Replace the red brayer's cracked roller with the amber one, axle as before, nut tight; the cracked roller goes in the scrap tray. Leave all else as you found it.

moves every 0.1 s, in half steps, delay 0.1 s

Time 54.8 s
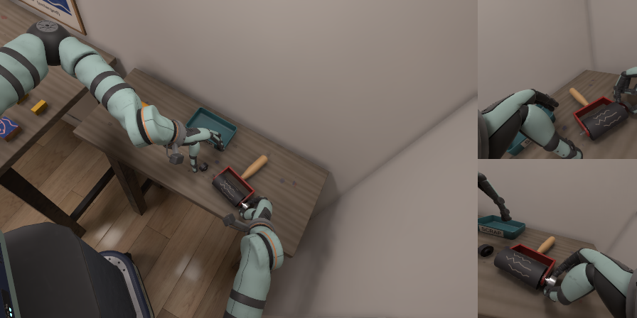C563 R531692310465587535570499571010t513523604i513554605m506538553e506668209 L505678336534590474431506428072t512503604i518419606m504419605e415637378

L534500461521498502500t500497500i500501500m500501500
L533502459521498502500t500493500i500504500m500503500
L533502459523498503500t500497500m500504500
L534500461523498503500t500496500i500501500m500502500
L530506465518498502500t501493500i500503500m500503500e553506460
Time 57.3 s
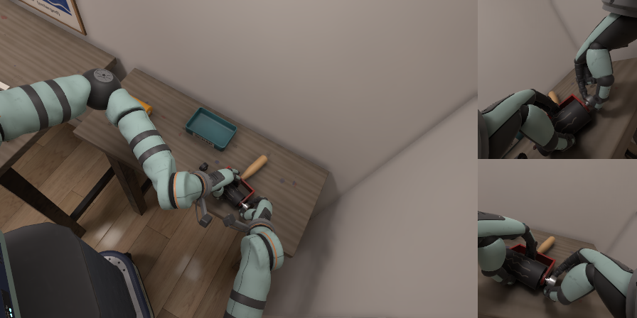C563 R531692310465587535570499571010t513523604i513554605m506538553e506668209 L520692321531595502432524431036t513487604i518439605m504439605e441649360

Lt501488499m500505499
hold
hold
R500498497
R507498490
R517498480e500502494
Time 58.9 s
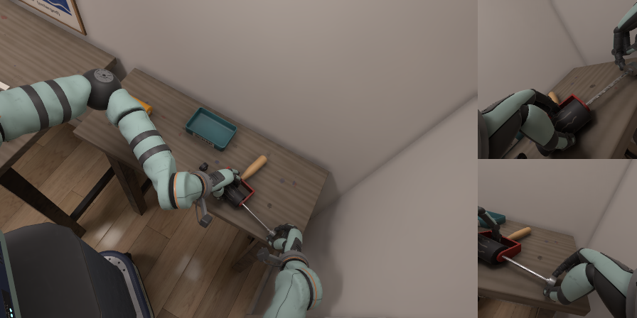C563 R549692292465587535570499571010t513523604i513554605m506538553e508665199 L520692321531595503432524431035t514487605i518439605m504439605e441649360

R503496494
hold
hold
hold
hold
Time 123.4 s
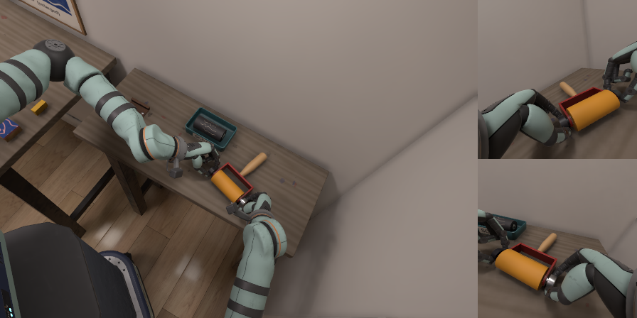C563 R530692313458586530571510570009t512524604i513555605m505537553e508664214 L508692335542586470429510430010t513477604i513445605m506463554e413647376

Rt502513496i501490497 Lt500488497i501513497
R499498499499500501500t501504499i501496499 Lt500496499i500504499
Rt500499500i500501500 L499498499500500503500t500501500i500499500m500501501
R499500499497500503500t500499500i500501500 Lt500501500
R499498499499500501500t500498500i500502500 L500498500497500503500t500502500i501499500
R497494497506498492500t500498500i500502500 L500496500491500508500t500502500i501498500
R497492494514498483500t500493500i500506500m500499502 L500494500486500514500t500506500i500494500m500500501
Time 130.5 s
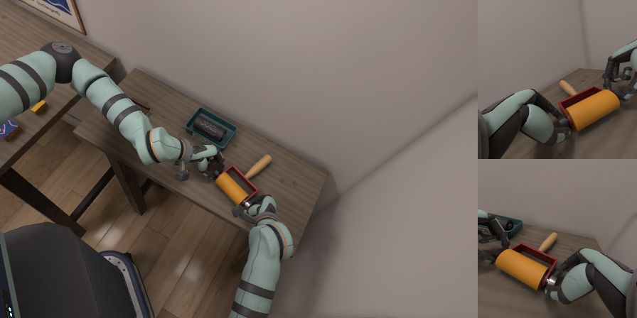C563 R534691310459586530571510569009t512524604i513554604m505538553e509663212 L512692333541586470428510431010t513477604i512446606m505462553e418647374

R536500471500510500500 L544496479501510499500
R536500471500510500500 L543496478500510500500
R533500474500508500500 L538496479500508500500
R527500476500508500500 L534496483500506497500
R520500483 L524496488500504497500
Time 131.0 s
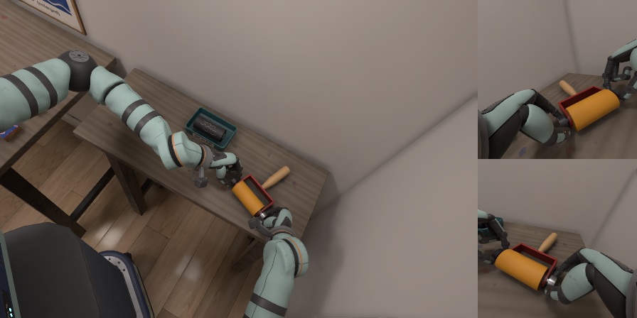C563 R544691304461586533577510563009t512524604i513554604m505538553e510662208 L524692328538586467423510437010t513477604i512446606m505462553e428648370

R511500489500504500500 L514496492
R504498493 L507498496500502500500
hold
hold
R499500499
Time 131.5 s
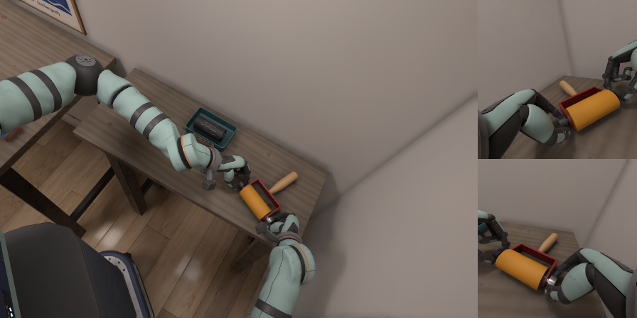C563 R547691301462586535579510561009t512525604i513554604m505538553e510661206 L528692326538586465421510440010t513477604i512446606m505462553e431648368

Rt503515495i502489497 Lt501487497i503516495
R499500499499500501500t501505499i501496499 L499496499t500496499i501506499
Rt500499500i500501500 L499496499500500500500t500501500i500499500
R499498499499500501500t500499500 L499496499499500501500t500501500i500499500
R499498499499500501500t500498500i500502500 Lt500502500i500499500
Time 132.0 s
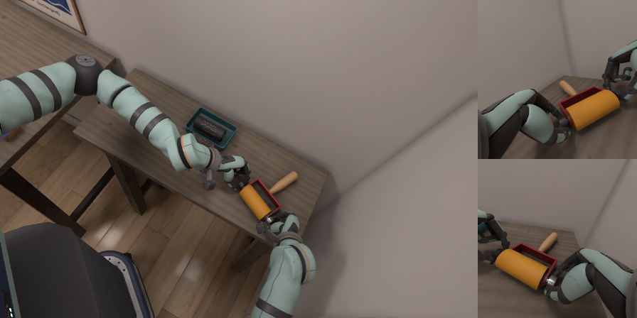C563 R547692301462586534579511561010t512523605i513555604m505538553e510661207 L528692326537586465421510440011t513478604i512445606m505462553e431648368

R500492497t500498500i500502500 L496492501t500502500i500498500e504488501
R503486494t500493500i500506500m500500501 L493486504t500506500i500493499m500500501e501486504
R506472492500500497500i500506501m500499505 L490474507t500507500i500493499m500500503
R507460490501500496500t500496500i500503501m500500505 L489460508t500501500i500499499m500500505
R504442490506500494500t500494500i500507501m500500505 L491442508500500503500t500504500i500496500m500500505
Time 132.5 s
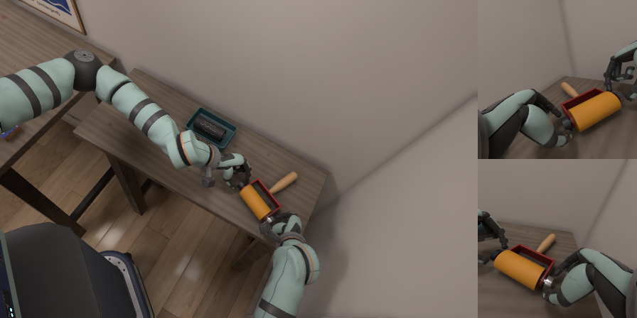C563 R548689300462586534579511561019t512518605i513561605m505537554e511660206 L527689327537586465421509439020t513483604i512439605m505462554e430645369

R502426493507500493500t500490500i500510500m500500505 L496428504497500506500t500509500i500492500m500500505
R499416496506500492500i500509500 L499416501494500508500t500510500i501490500m500501504
R497416497506500492500m500499503 L500414500494500508500i500493500m500501504
R496432499506500494500 L501432501494500506500e510450502
R496454499504500496500m500500501 L500454500496500504500e508466500
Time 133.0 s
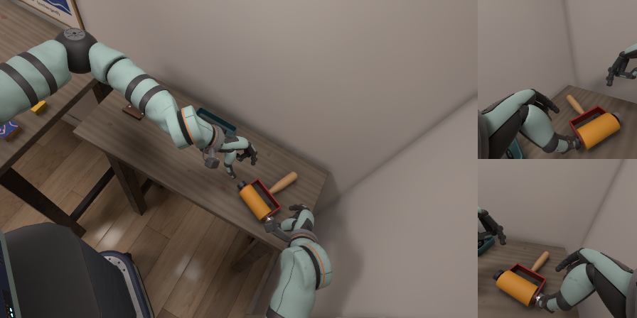C563 R549670299468587538579503561034t512507605i513572605m505537561e515653203 L526670328533587462421503439033t513492604i513429605m505463561e431632372

R496476499 L500476500
hold
L499496499
hold
hold
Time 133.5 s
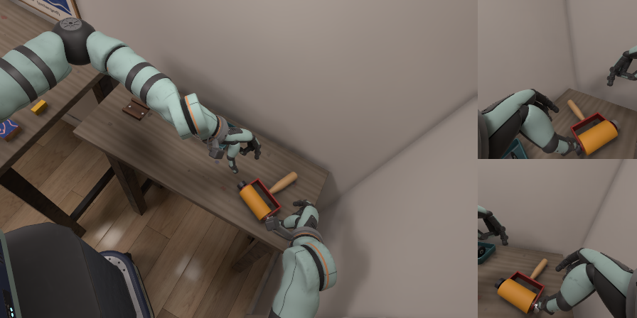C563 R549664299469587540579500561035t512506605i513572605m505537562e516651202 L526664328531586460421500439035t513493604i512428605m505464563e431628373

hold
L497498500
L496498499
hold
hold
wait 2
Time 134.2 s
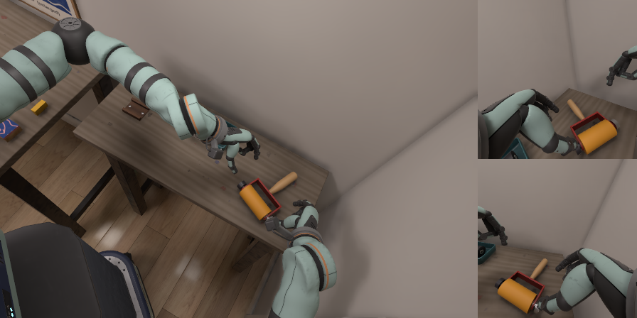C563 R549664299469587540579500561035t512506605i513572605m505537562e516651202 L526664328531586460421500439035t513493604i512428605m505464563e431628373

hold
hold
hold
hold
hold
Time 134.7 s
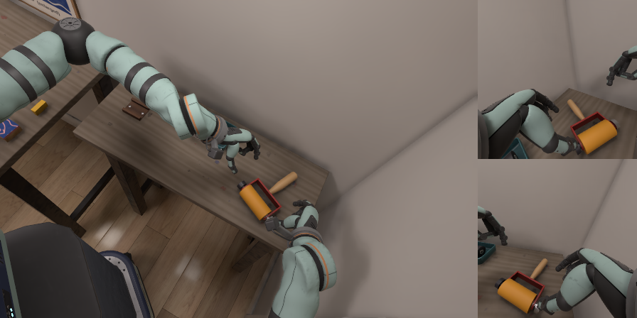C563 R549664299469587540579500561035t512506605i513572605m505537562e516651202 L526664328531586460421500439035t513493604i512428605m505464563e431628373

done
